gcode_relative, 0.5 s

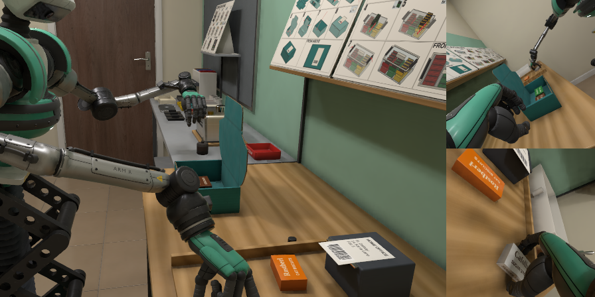R 446 -547 28, -20 -32 -93, 84 -54 1, 62, tips 15 8 125, 23 86 126, 6 84 125, -10 40 66, -21 39 59. L 525 278 170, -2 -50 -87, -7 87 -50, 21, tips 15 -29 124, 21 -65 125, 4 -65 125, -13 -66 122, -28 -67 109. Base. Camera 313 -1041 459, 24 93 -28, 97 -24 3

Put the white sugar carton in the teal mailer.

T1 G91 G1 X0.0 Y0.0 Z0.0 A0.0 B0.0 C0.0 S48.0
T1 M100 (thumb) 0.2 4.8 0.0
T1 M100 (index) -0.4 0.7 -0.1
T1 M100 (middle) -0.1 -6.9 0.1
